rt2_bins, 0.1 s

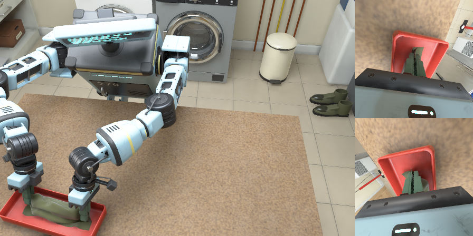R 692 -174 31, 34 -6 -94, -93 16 -34, 3. L 727 30 30, 34 -6 -94, 93 -14 34, 4. Base. Camera 1213 380 995, -71 -8 -70, -12 99 1

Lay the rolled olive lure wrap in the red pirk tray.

0 128 128 128 128 128 128 197 128 128 128 129 130 128 195 128 128 128
